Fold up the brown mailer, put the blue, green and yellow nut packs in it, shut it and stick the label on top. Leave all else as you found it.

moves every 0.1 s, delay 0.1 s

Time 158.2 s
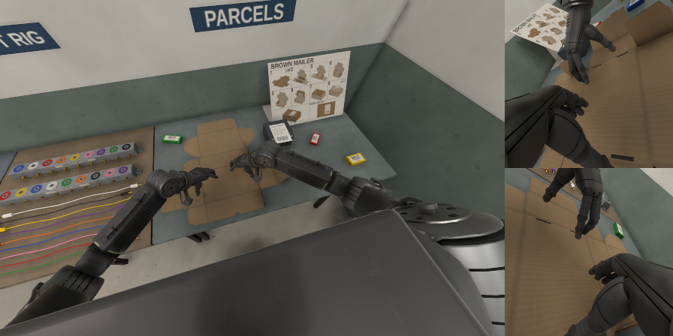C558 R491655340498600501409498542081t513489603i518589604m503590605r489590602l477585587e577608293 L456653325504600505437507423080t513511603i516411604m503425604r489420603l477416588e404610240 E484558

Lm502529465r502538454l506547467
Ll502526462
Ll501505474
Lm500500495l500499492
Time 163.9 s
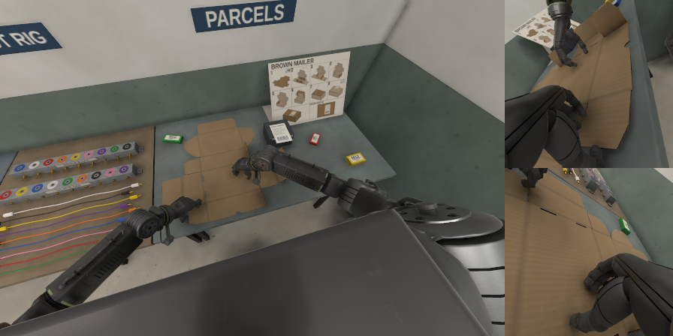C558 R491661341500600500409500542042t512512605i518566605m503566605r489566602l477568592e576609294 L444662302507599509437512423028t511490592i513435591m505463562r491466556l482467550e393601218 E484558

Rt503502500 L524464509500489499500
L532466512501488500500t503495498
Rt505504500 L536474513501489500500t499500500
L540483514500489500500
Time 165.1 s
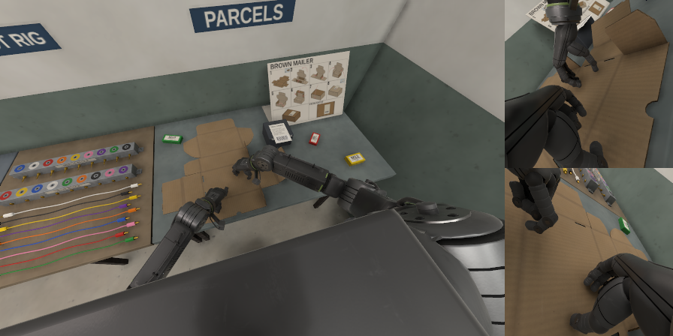C558 R490662341500600500409499542041t512512604i518566605m503566605r489566602l477568592e575609294 L472662311505599511466512407025t513487590i513435591m505463562r491466556l482467550e423622220 E484558

Rt506505500
L500501500
hold
Rt506506500
Rt506506501i499499500
L499500500
Rt506507501 L498501500
hold
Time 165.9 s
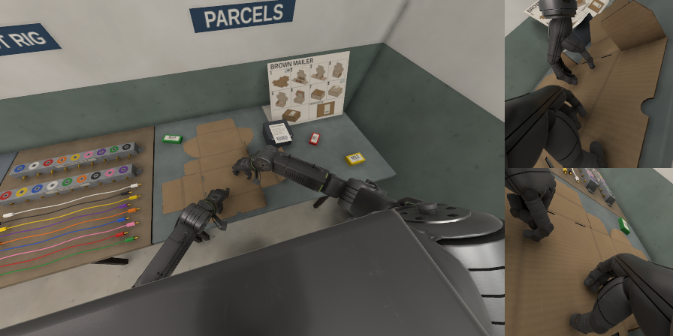C558 R491662341499600501409499542041t512512604i517565605m503566605r489566602l477568592e575609294 L472664311504599511467512406025t513487590i513435591m505463562r491466556l482467550e425622220 E484558

Ri501501500
Rt507507500
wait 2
L495493515500503500500
L490487530500505500500
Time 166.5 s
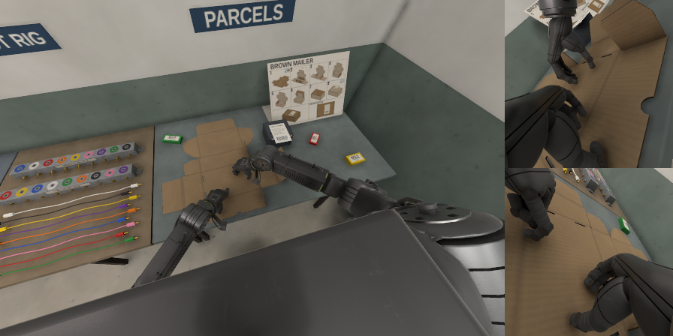C558 R491662341500600500409500542041t512513605i518566605m503566605r489566602l477568592e575609294 L472664311504599511467512406025t514487590i513435591m505463562r491466556l482467550e425622220 E484558

L482483541501507500500
L475484544501508500500
L465489542500509500500
L458493540500509500500
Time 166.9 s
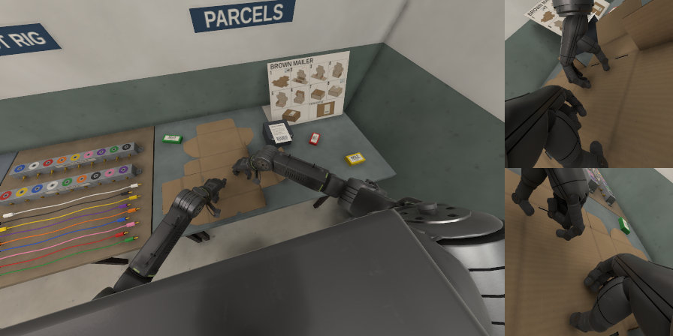C558 R491662341500600500409500542041t513513605i518566605m503566605r489566602l477568592e575609294 L466659324505599511459512410025t514487590i513435591m505463562r491466556l482467550e417619235 E484558

L453496538500509500500
L451497537500509500500
Rt506507499 L451497537500508500500
L450498537500508500500e486479531
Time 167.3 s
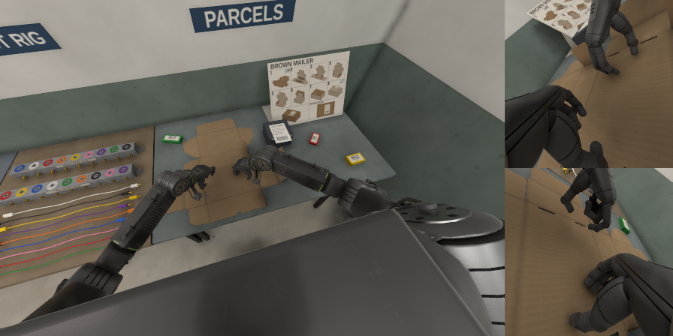C558 R491662341500600500409500542041t513512605i518566605m503566605r489566602l477568592e575609294 L453658335506599510450512414025t514487590i513435591m505463562r491466556l482467550e409613244 E484558

L451500536501508499500
L451503535501508499500
Rt506508500 L451508535501507500500
L454512532500506500500
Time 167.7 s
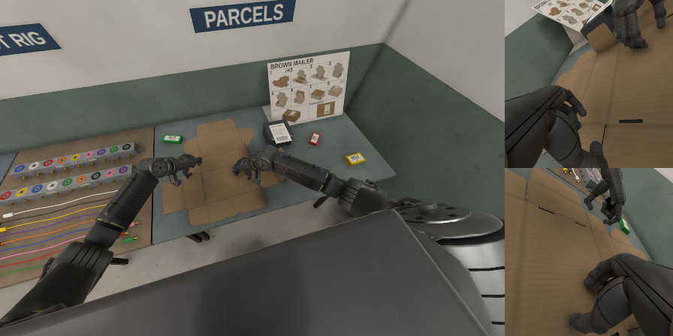C558 R491662341500600500409499542041t513512604i518566605m503566605r489566602l477568592e575609293 L437658348507599510442512419025t514487590i513435591m505463562r491466556l482467550e406606254 E484558

Rt506509500 L467518522
Ri499499500 L484521511500502501500
L498517504
L506510502
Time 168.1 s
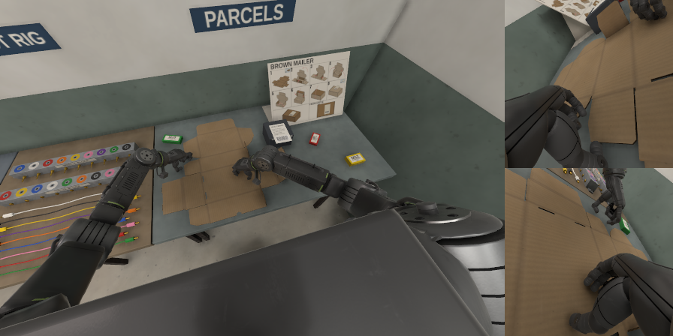C558 R491662341500600500409499542041t513512604i518566605m503566605r489566602l477568592e575609293 L425664356508599509438512422025t514487590i513435591m505463562r491466556l482467550e411602266 E484558

L508503502
L509502502500500500500
Rt507509500 L508502502
L506501502
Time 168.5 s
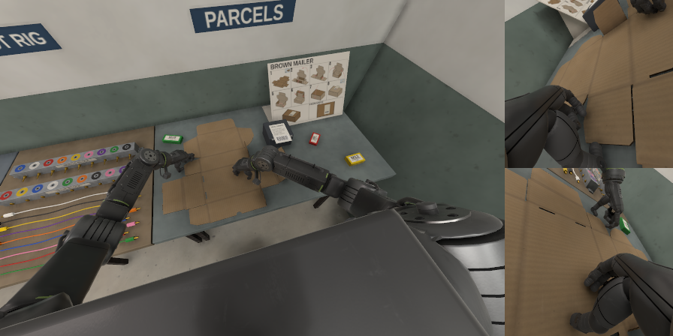C558 R491662341500600501409499542041t512512604i517565605m503566605r489566602l477568592e575609294 L426665357507599509438512423026t512488590i513435591m505463562r491466556l482467550e412602267 E484558

Ri501500501 L505495501t503499500
Rt508510500i501501501 L505487502t504498500
L509476503500496499500
Rt507511499 L514467505500492500500
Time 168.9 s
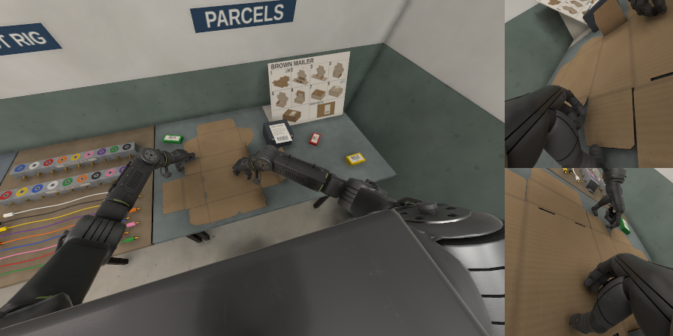C558 R491662341500600501409499542041t512511605i517564606m503566605r489566602l477568592e575609293 L427664357507599509438512423028t511489591i513435591m505463562r491466556l482467550e412602267 E484558

Rt507512499 L524464508500489500500t504496498
Ri501503500 L533467511501489500500t505495498
L542476513501489499500t506495498
Rt508512499 L547487515500489499500
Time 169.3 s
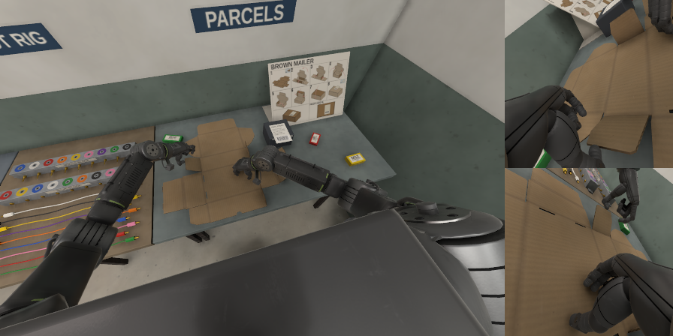C558 R491662341499600501409499542041t512512605i517565606m503566605r489566602l477568592e576609294 L432652360506599510446512417027t511489591i513435591m505463562r491466556l482467550e408601265 E484558

L548503516500489499500t506497499
L545516516500488499500
L538528513501488500500t502502501
L532534511501488499500t499503501
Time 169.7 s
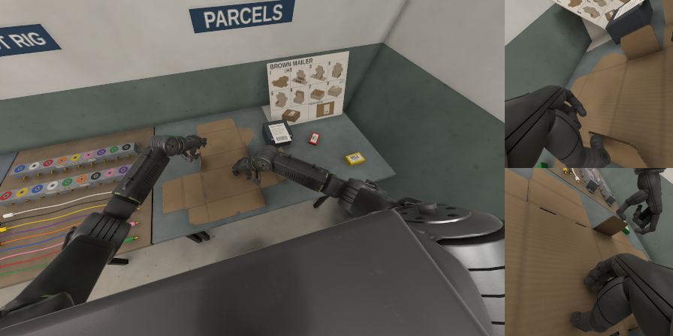C558 R490662341499600501409499542040t513514604i519567606m503566605r489566602l477568592e574609294 L446650365505599510456511411021t518483589i513435591m505463562r491466556l482467550e414603269 E484558

R499510498i499499499 L523537507501490500500t499503501
L516536504t498502501
Ri499499500 L508526501t498502501
Lt497502501
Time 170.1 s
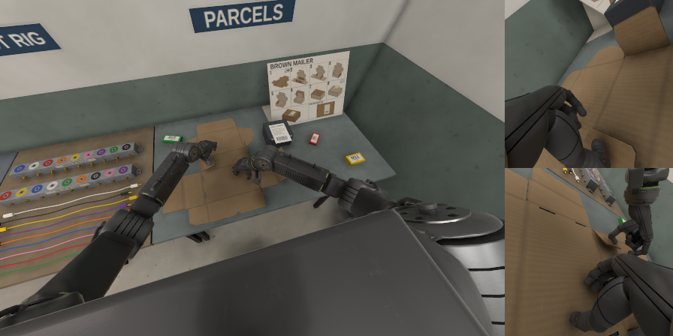C558 R491662341500600500409500542040t513514604i518566605m503566605r489566602l477568592e575609293 L456662368504599511467512406025t516486590i513435591m505463562r491466556l482467550e427607271 E484558

hold
Rt507509500 L499508500t499502501
Lt499502501
hold
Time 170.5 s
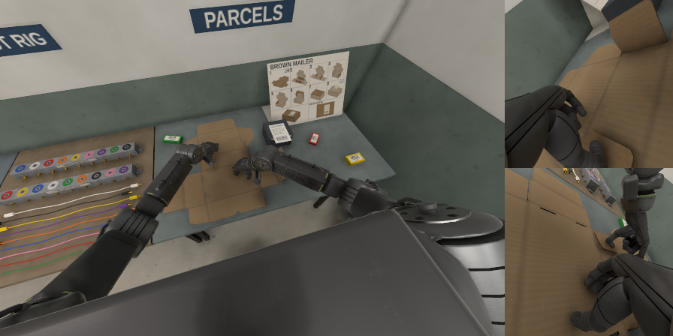C558 R491662341500600501409499542039t512514605i518566605m503566605r489566602l477568592e574609294 L456663368504599511468512406024t514486590i513435591m505463562r491466556l482467550e427607272 E484558

L501504492500501500500t499503501
L505497476500504500500
Rt507508499 L504492461501508499500
L497487452501511499500t501504501
L483486450501513499500
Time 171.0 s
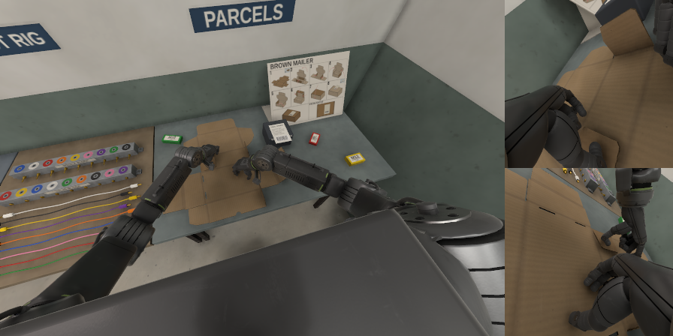C558 R491662341500600500409500542040t514513605i518566605m503566605r489566602l477568592e575609293 L458661360504599511463512408026t512488591i513435591m505463562r491466556l482467550e420611262 E484558

L469490452500514500500t501501500
L458495454499515500500t501499500
Rt505509500 L452498457499515499500t500498499
L448500459499513499500
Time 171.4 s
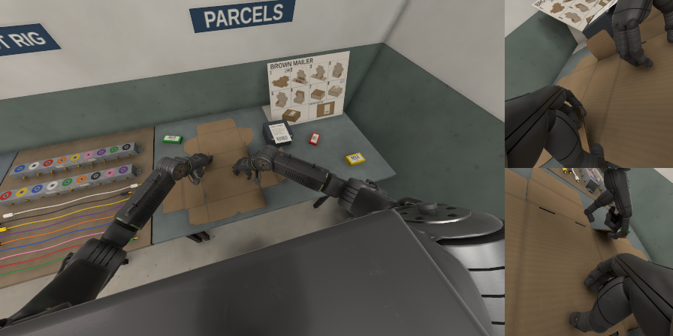C558 R491662341499600500409499542040t514513604i517566605m503566605r489566602l477568592e575609294 L450658346506599511451513414028t514489591i514434591m505463562r491466556l482467550e409609253 E484558

L446503461499511499500
L444505465499510500500
L444507467500509500500
Ri501500500 L443507469500508500500
